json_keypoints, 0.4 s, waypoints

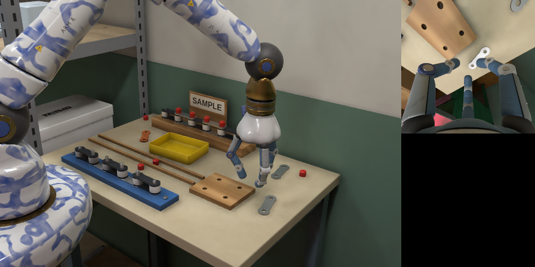R 460 -286 76, 0 2 -100, 36 -93 -2, 37, tips 0 -26 146, 23 13 147, -23 13 147. Base. Camera -257 -718 536, 71 58 -40, 63 -77 0
{"arm": {"points": [460.4, -287.9, 195.5, 450.1, -259.6, 76.0, 470.5, -312.4, 75.1], "thumb": [0.0, -26.4, 146.2], "index": [22.8, 13.3, 146.5], "middle": [-22.6, 13.1, 146.6]}, "base": [0.0, 0.0, 0.000]}

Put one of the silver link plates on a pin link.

{"arm": {"points": [477.4, -319.6, 178.5, 470.8, -291.9, 58.5, 485.8, -346.8, 58.5], "thumb": [0.0, -26.5, 146.2], "index": [22.8, 12.8, 146.5], "middle": [-23.1, 13.7, 146.5]}}
